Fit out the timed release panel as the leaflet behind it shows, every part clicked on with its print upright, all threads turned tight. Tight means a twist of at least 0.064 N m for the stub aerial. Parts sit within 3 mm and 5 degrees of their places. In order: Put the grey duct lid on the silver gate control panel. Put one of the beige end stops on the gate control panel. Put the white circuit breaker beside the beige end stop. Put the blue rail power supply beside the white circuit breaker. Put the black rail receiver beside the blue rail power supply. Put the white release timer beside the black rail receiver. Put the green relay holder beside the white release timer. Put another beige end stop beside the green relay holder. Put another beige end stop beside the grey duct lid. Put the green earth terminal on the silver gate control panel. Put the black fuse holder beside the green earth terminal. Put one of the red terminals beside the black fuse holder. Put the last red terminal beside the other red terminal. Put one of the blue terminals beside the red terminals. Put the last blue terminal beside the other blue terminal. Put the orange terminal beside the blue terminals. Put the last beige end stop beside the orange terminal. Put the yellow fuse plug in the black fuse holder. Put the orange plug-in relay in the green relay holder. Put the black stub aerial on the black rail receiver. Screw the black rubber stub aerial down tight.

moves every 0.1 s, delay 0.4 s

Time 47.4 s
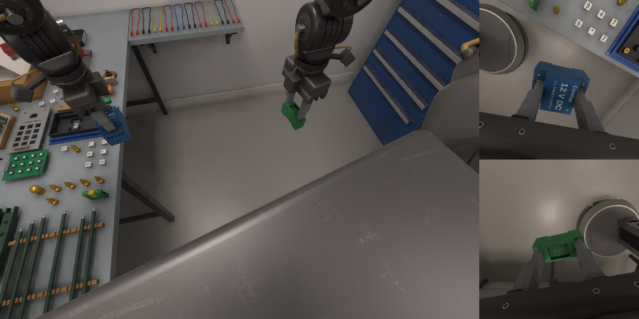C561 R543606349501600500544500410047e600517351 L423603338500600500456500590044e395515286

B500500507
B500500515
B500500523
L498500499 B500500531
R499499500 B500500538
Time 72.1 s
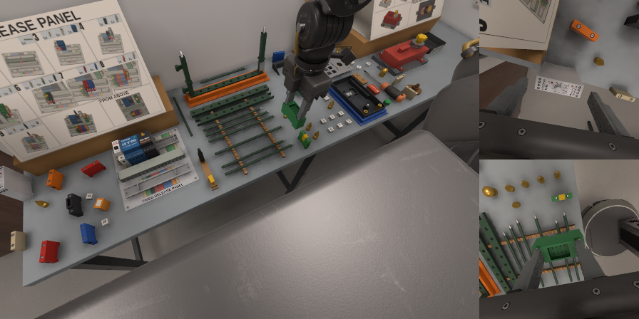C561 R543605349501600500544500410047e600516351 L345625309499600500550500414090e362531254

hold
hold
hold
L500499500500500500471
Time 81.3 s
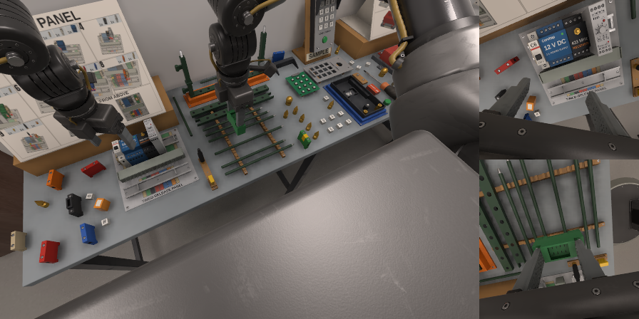C561 R500614350501600500544499410047e557519360 L424613325500600500600500495084e388523284

R447511502500499501500 L484495474500466500500e483493477
R449512501 L484496474500466500500e486487476
R450514502 L484496474500466500500
R453517502 L484496474499466500500
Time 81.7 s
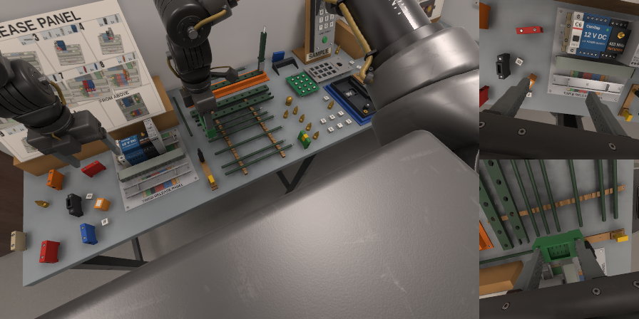C561 R479619351501600500544499410047e536523358 L417612315500600500590500543084e379520275

R460518502 L484496474499466500500
R469519501 L484496474499467500500
R481518502 L484495474500467500500
R491514501 L484495475500467501500e487499473
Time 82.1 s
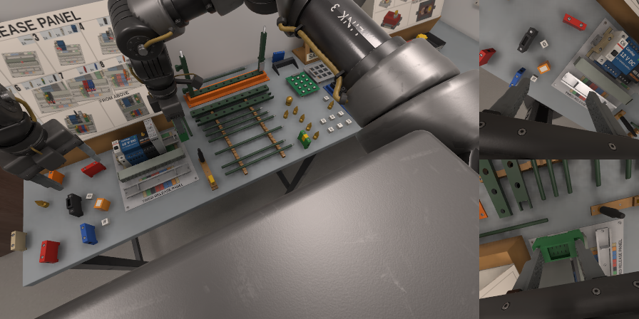C561 R457625351501600499545499410047e516529350 L410610304500600501559499581084e372517264

R498508501 L485495475500466501500e488498472
L486496476500467500500e489499472
L486497478500470500500e491497473
L488497481499476500500e496491479
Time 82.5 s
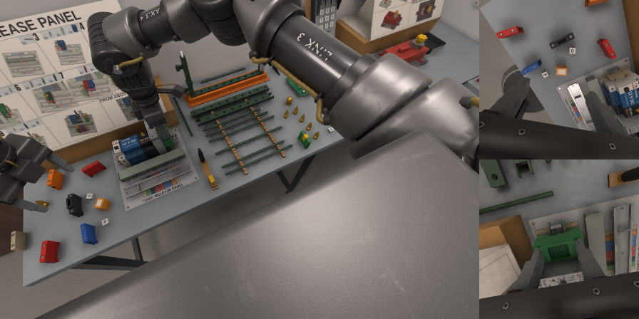C561 R446632351501600499544499410047e502538343 L404608293500600501514499599084e365518253

L491498486499482500500e498492484
L495498492500488500500
L498499495
hold
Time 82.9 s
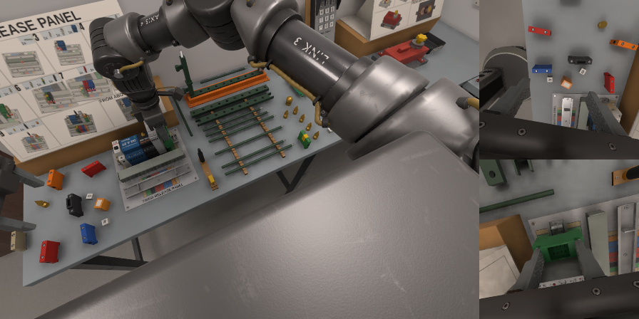C561 R445634352500600500545500410047e501539342 L398607283500600501470499595084e360517241

L500500500
hold
hold
hold
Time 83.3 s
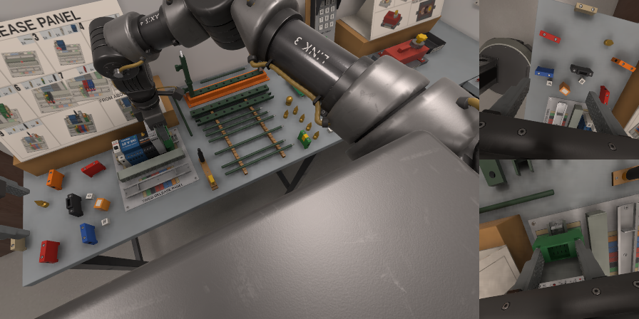C561 R445634352500600500544500410047e501539342 L395606280500600501456499590084e359515236

R499502499
R498505498501500500500
R498506498
R499506498
R500506499
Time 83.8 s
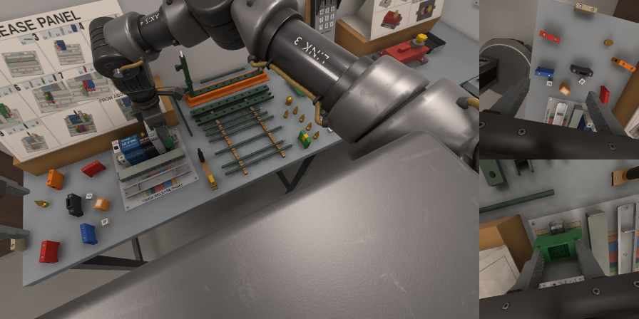C561 R445634352500600500544500410047e501539342 L395606280500600501456499590084e359515236

R500507500
R500507501
R500507500
R500509500
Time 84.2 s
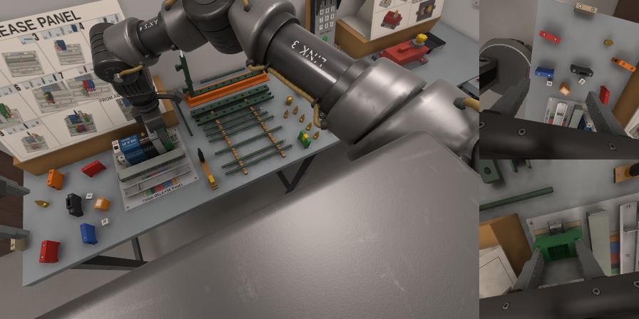C561 R445636351500600500544500410047e500541341 L395606280500600501456499590084e360515236

R500510500
hold
hold
R500505500
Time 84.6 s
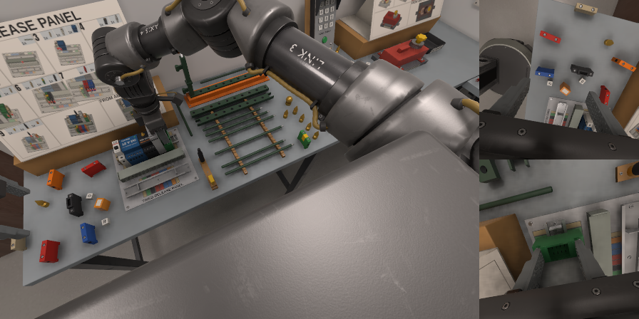C561 R444637351500600501544501410047e500542342 L395606280500600501456499590084e359515237

R500502500
R500499500
R500498500
R500497500
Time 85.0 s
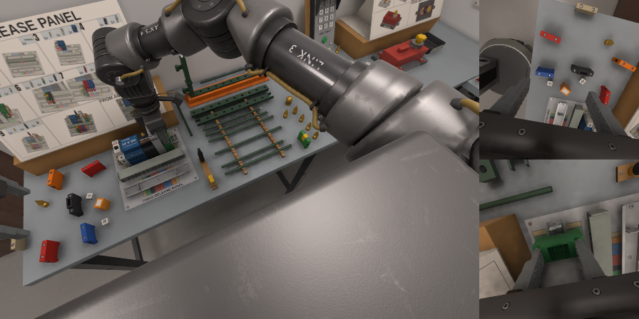C561 R444637351500600500544500410047e500543342 L395606280500600501456499590084e359515237

hold
hold
R500499500500500500500
hold
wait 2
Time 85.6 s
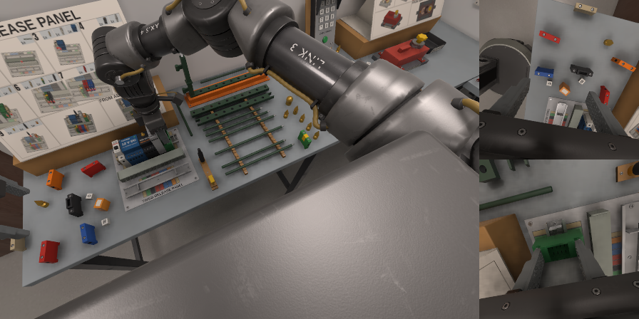C561 R445637351500600500544500410047e500542341 L395606280500600500457500590084e360515236

R500500500
hold
hold
hold
R500500500500500500510
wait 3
R501497500
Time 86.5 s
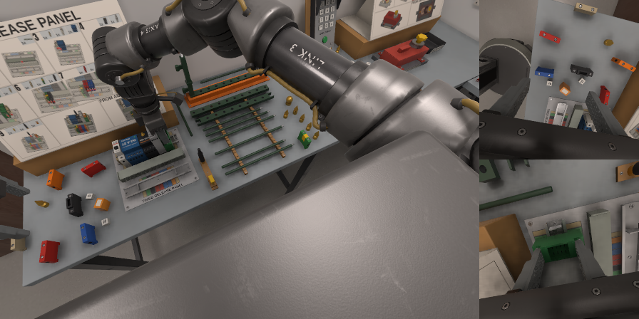C561 R445637351500600500544500410047e500542341 L395606280500600501456499590084e359515236

R502488500
R506477500 L502499502500500500497
R518467500 L507499509500502500500
R532464501 L513499519500505500500
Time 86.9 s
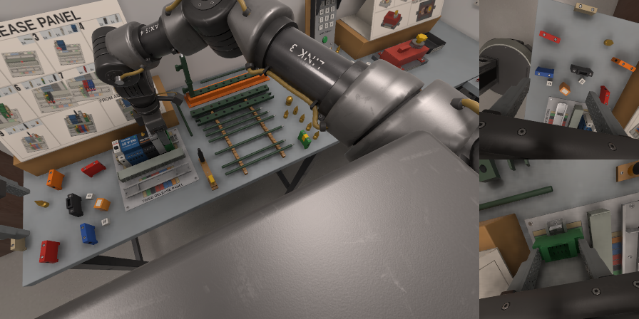C561 R445637351500600500544500410057e500542341 L395606280500600501456499590084e359515236

R544469502 L522499532500509500495
R552477503e549476524 L528499542500513500491
R555481503e553479522 L532500548500514500500
R556482502e553481518 L533500549500514500495
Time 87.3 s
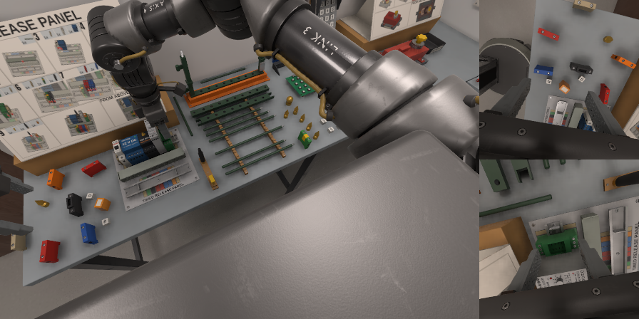C561 R450627351500600500544500410057e505536345 L397606283500600501458500591081e361515238

R556483501 L533499548500514500500
R556482501 L532499548500515500496
R556482501 L532499549501515500500e539497541
R555483501 L532499549501514500500
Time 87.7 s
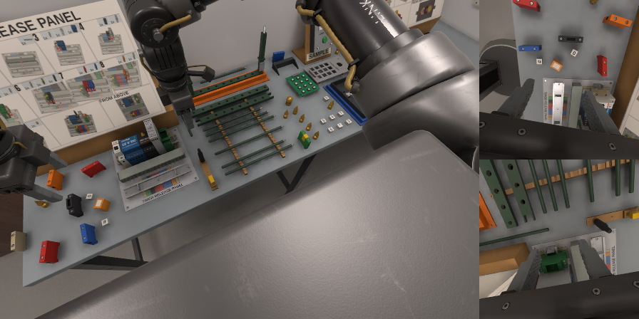C561 R470617352500600501544501410057e524525354 L408606300500600500475500597067e368513256

R549485501 L532498548501514500500
R542487501 L532499547500514500500
R531491501e531491497 L528499543501513500500
R520494501e518487495 L523500536501510500500
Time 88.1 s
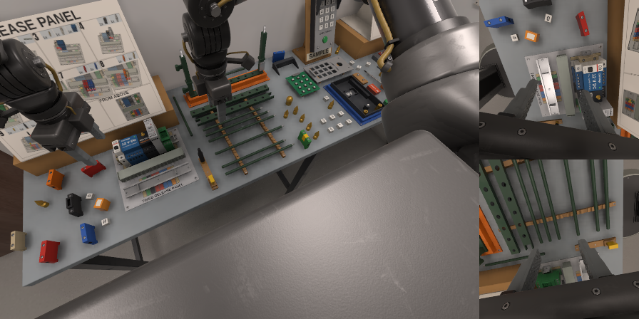C561 R493609352500600501544501410057e547519359 L422605320500600499496501600063e384512275

R510497500 L516500527501508500500
L510500517501505500500
L505499508
hold
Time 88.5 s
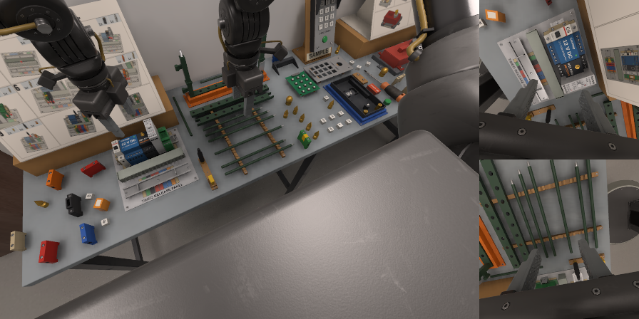C561 R508605353500600500544500410057e565515359 L434605339500600499515501599063e401513289

L499500500500500500500
L499500500
L500500500
hold
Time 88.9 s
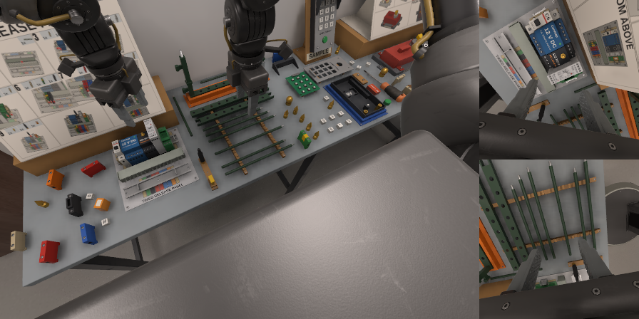C561 R510605353500600500544500410057e567513358 L439605345500600500521500598063e410514294

B500500498
B500500493
B500500486
B500500479
B500500472
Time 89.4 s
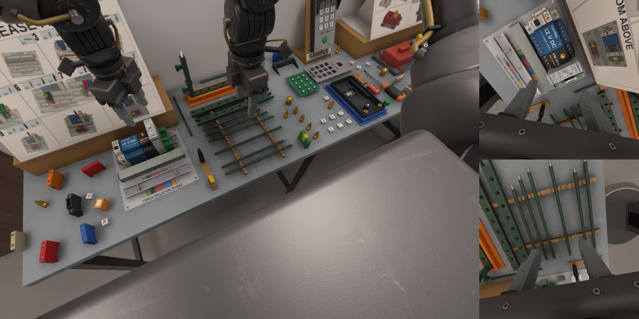C561 R510604353500600500544500410057e567513358 L439605346500600500522500598063e410514294

B500500466
R501500499 L501500500 B500500460
R501499499 L501500500 B500500454
B500500448
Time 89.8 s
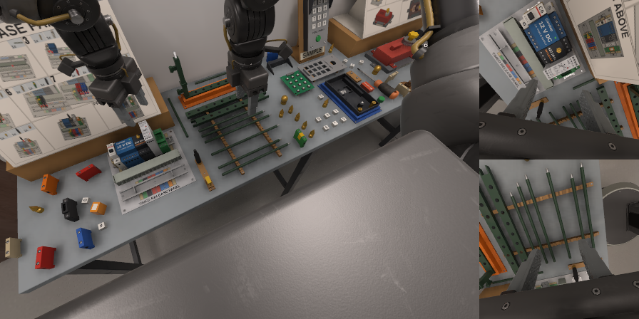C561 R510604353500600500544500410057e567513358 L439605346500600500522500598063e411514294

R501500500 L501499500 B500500443
R501500500500501500500 B500500437
R501500500 B500500432
L501500500 B500500429
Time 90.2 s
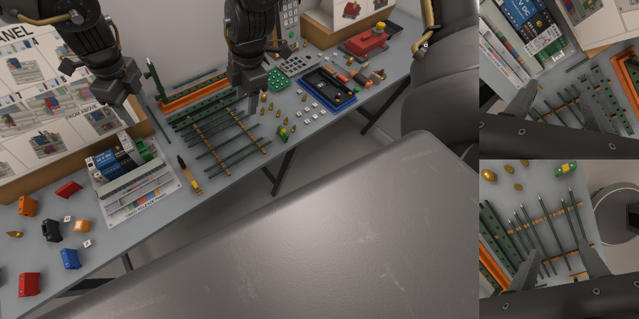C561 R510604353500600500544500410057e567513358 L439605346500600500522500598063e411514294

B500500426
B500500423
B500500420
B500500417
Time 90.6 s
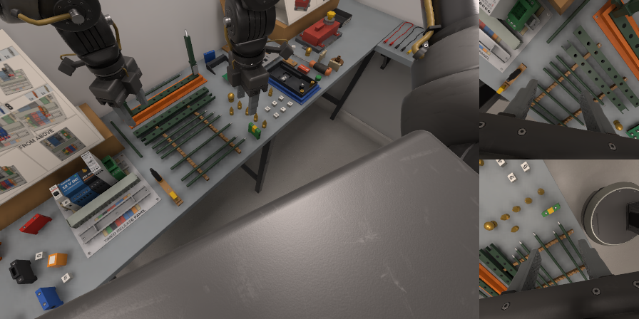C561 R511604353500600500544500410057e567513358 L439605346500600500522500598063e411514294

L501499500 B500500417
L501499500500501500500 B500500415
B500500416
B500500415
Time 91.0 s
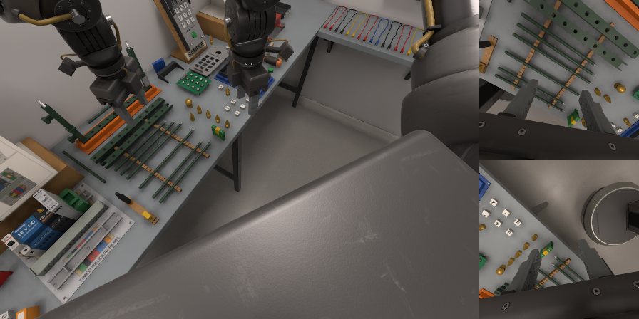C561 R511604353500600500544500410057e568513358 L439605346500600500522500598063e411514294

B500500415
B500500418
B500500419
B500500421
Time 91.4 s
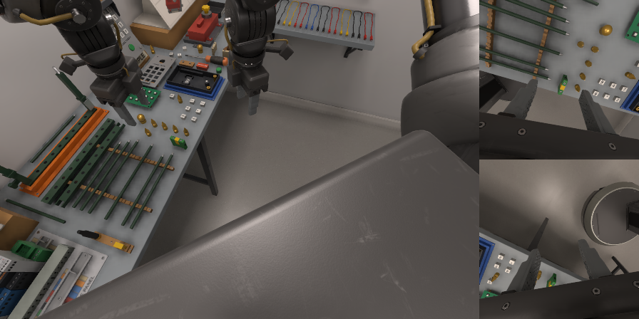C561 R511604353500600500544500410057e567513358 L439605346500600499522501597063e411514294

B500500426
L499500499 B500500429
B500500433
B500500438
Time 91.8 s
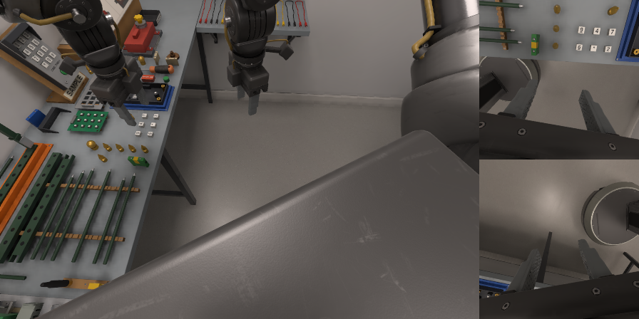C561 R511604353500600500544500410057e567513358 L439605346500600499522501597063e411514294

B500500441
B500500447
B500500454
L499500499 B500500459
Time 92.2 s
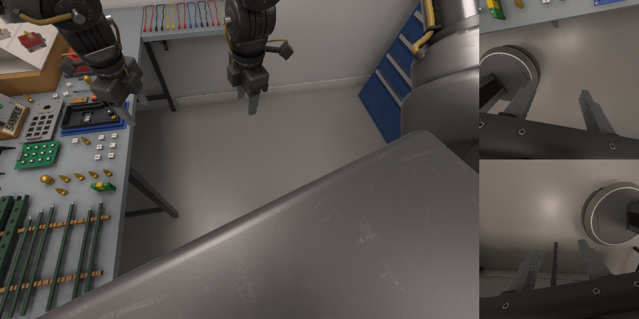C561 R511604353500600500544500410057e567513358 L439605346500600499522501597063e411514294

B500500466
B500500473
B500500479
R498500500 L499500500500499500500 B500500486
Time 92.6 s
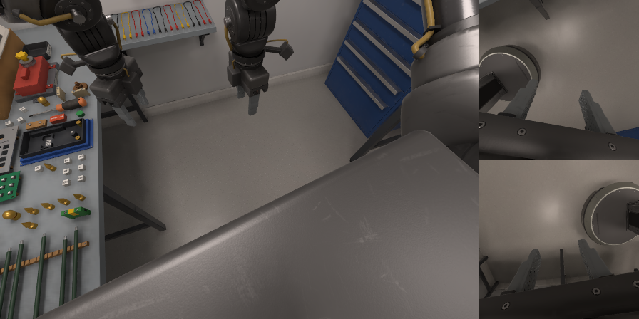C561 R510604353500600500544500410057e567513358 L439605346500600499522501597063e411514294

L498500499 B500500493
R498500499500499500500 B502500498
B508500500
B516500501
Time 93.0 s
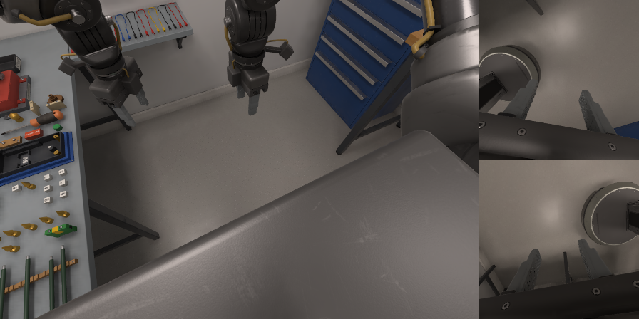C561 R511604353500600500544500410057e567513358 L439605346500600499522501597063e411514294

B524500501
B531500500
L499501502 B538500500
R500500501 B545500500
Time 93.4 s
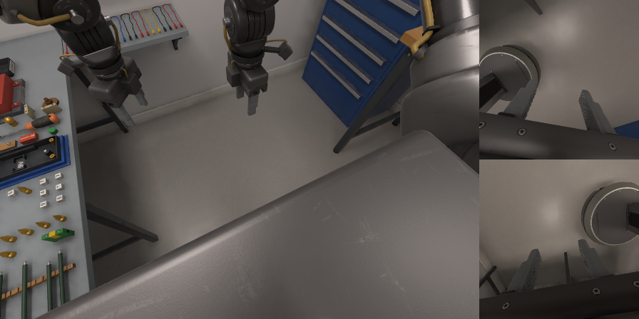C561 R510604353500600500544500410057e567513359 L438605346500600500522500598063e410515295

B551500501
B557500500
B562500500
B566500500
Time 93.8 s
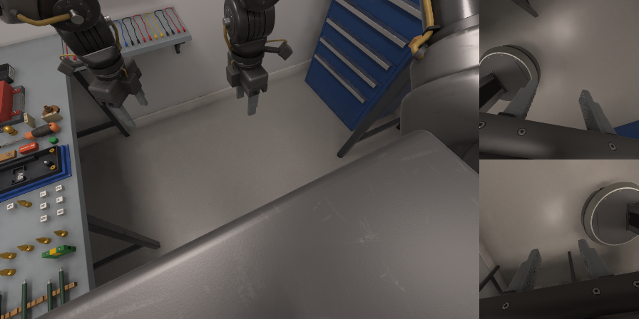C561 R510604353500600500544500410057e567513358 L438605346500600500522500598063e410514294

B568500501
B571500500
B571500500
B571500500
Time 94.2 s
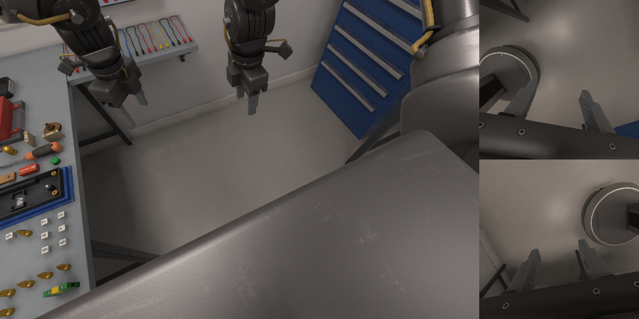C561 R510604353500600500544500410057e567513359 L438605346500600500522500598063e410514295

B571500500
B570500500
B567500500
B564500500
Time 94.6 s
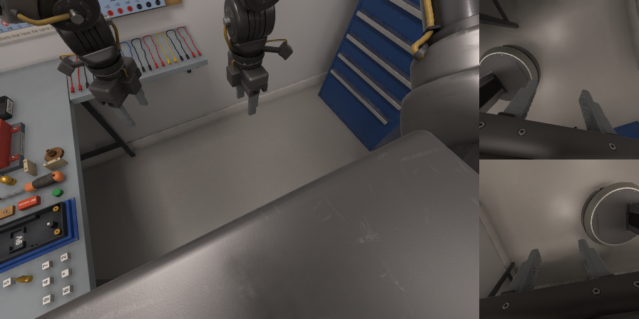C561 R510604353500600500544500410057e567513358 L439605346500600499522501598063e411514294

B560500500
B556500501
B549500501
B543500500
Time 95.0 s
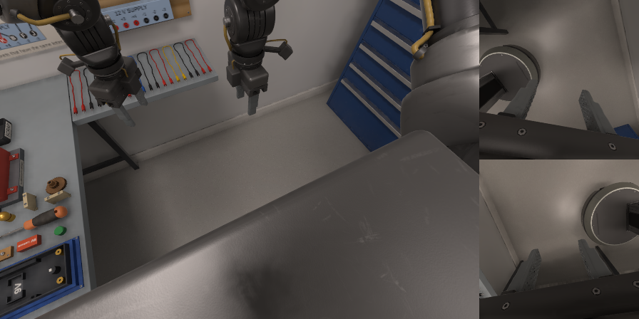C561 R510605353500600500544500410057e567513358 L439605345500600499522501598063e411514294

B536500500
B529500500
B522500500
B514500500
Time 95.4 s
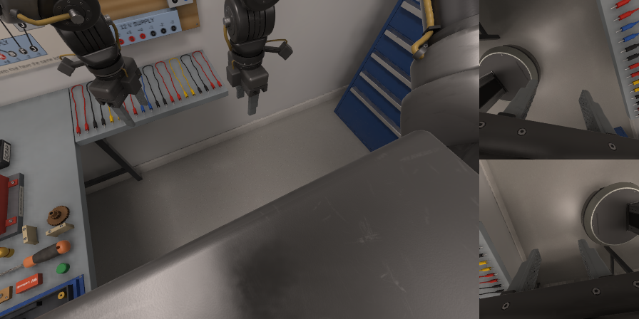C561 R510605353500600500544500410057e567513357 L439605345500600499522501598063e411514294

hold
B501500505
B500500514
B500500526
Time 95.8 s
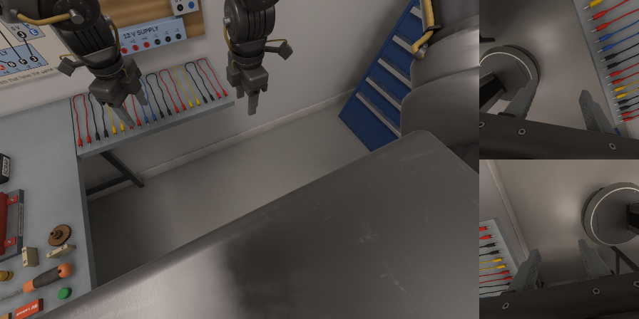C561 R510605353500600500544500410057e567513358 L439605345500600499522501598063e411514294

R497500500 B500500537
L497501500 B500500547
B500500556
R499499499 L499499498 B500500564
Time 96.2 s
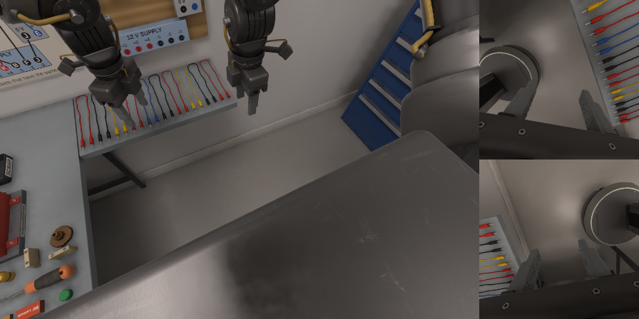C561 R510604353500600500544500410057e566513358 L438605346500600499522501598063e410514295

B500500570
B499500575
B500500578
B500500579
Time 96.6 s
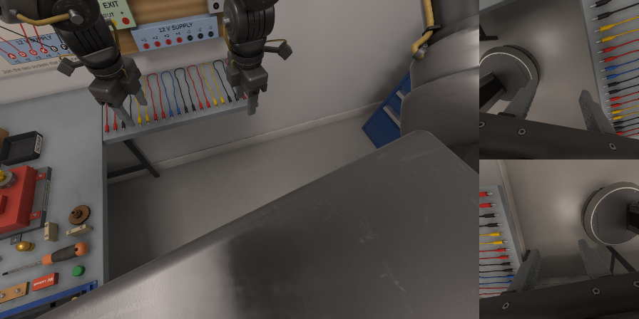C561 R510604353500600500544500410057e567513358 L438605345500600499522501598063e410514294

B500500578
B500500577
B500500573
B500500567
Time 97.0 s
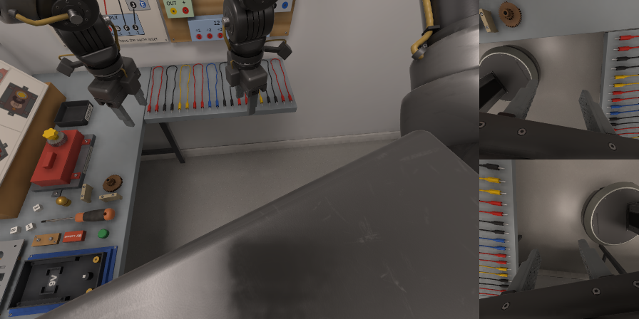C561 R510604353500600500544500410057e566513358 L438605345500600499522501598063e410514294

B500500561
B500500553
B500500543
R501500500 B500500532
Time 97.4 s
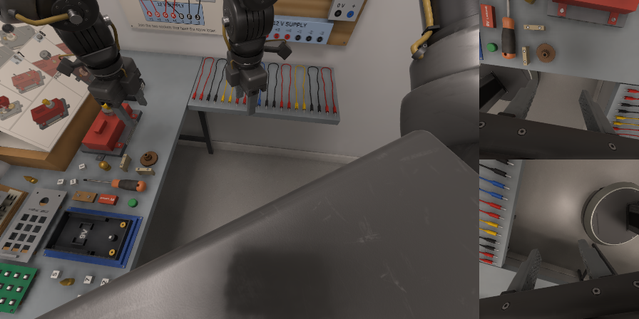C561 R510604353500600500544500410057e567513358 L438605345500600499522501598063e410514294

R502500500 B500500522
L502500501 B500500511
R502500500
hold
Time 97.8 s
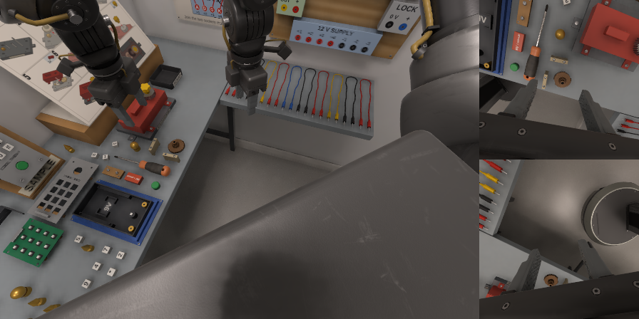C561 R510604353500600500544500410057e567513358 L438605345500600500522500598063e410514294

hold
hold
hold
R510500499 L502503499500494500500
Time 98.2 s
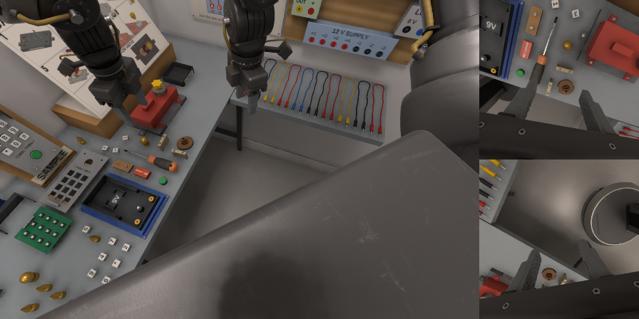C561 R510604353500600500544500410057e567513358 L439605346500600499522500598063e411515294

R522501498 L506506498500488500500
R537503497 L510511496500480500500
R548503496 L513515495500473500500
R550503495 L514517494500469500500
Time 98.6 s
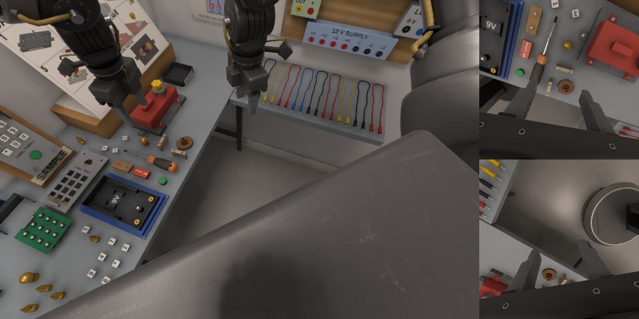C561 R510604353500600500544500410057e567513358 L439605346500600499522501598063e411515294

R544503495 L515518494500467500500
R532502497e532504491 L514519494500466501500
R522501498e521501492 L514520494500466500500e504517506
R511500499 L514520494500467500500e507510505
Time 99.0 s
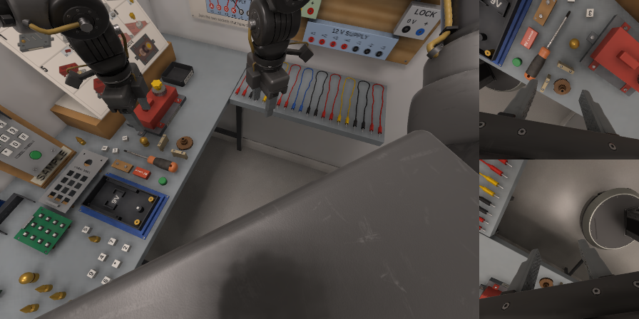C561 R524605352500600500544500410057e581515357 L442609344500600499494501600063e410519296

L514521494500467500500e506512505
L515522494500467500500e506518506
L514524494500467500500
L513524495500471500500
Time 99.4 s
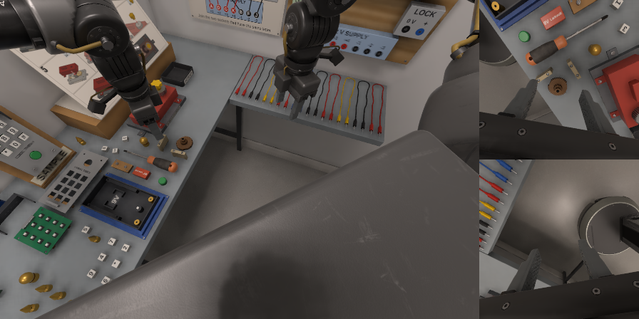C561 R538606351500600500544500410057e596517353 L448617342500600500448500586063e410527298

L511523496501475500500
L507519497501483500500
L504516498500490500500
L502509499500496500500
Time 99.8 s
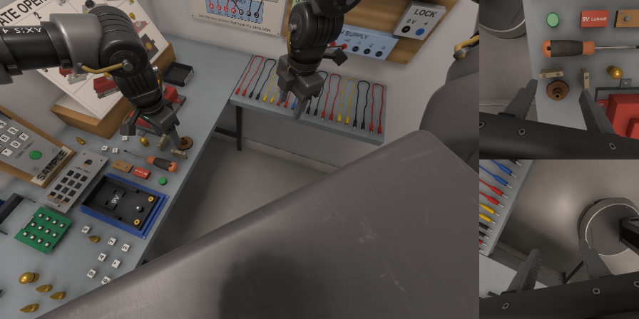C561 R539606350500600500544500410057e597517353 L454627339500600499415500552063e413534301

hold
L500500499500500500500
hold
hold
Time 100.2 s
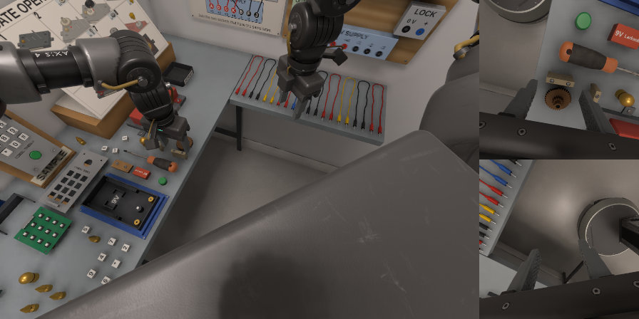C561 R539606350500600500544500410057e596517353 L457635338500600500404500528063e415543302

L499506502
L499513504500499500500
L499517503
L500516501
L500513499
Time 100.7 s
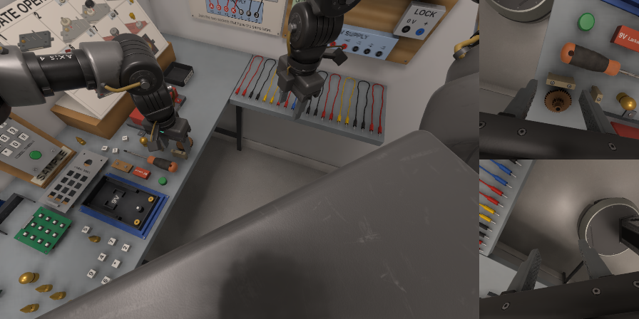C561 R539606350500600500544500410057e596517353 L458636338500600500404500527063e415543302

L500508499
hold
L500501500
L500500500500500500471
